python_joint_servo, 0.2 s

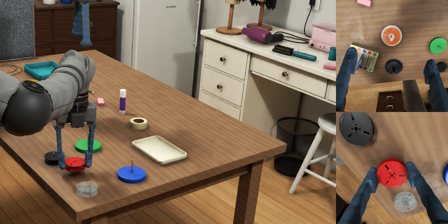R joints 66 21 -85 93 101 -106 15, 496 -41 38, 0 0 -100, 100 0 0, 50. L joints 89 52 -78 91 135 -127 88, 564 327 276, 0 0 -100, 6 -100 0, 124. Camera 333 -1256 680, 30 88 -37, 95 -29 7
right.servo_j([1.152, 0.371, -1.483, 1.623, 1.768, -1.852, 0.259])
right.gripper.move(0.050)
left.servo_j([1.558, 0.900, -1.362, 1.587, 2.350, -2.211, 1.531])
left.gripper.move(0.124)

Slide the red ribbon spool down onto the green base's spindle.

right.servo_j([1.243, 0.303, -1.481, 1.586, 1.877, -1.911, 0.313])
right.gripper.move(0.048)
